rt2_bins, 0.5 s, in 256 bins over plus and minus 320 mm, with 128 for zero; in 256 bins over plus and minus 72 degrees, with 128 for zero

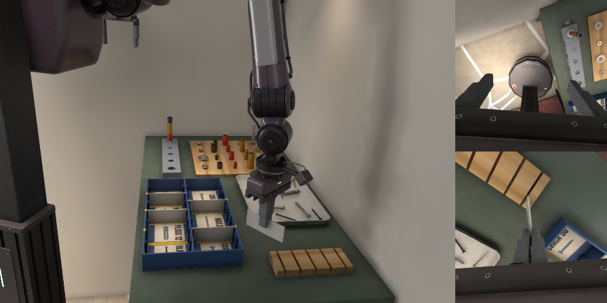R 4 -593 96, 0 0 -100, -89 45 0, 2. L 511 35 396, 0 0 -100, 0 -100 0, 110. Base. Camera -765 -666 571, 90 20 -37, 24 -97 6

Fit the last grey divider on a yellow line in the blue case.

0 119 185 128 128 128 185 255 128 128 128 128 128 128 0 128 128 128
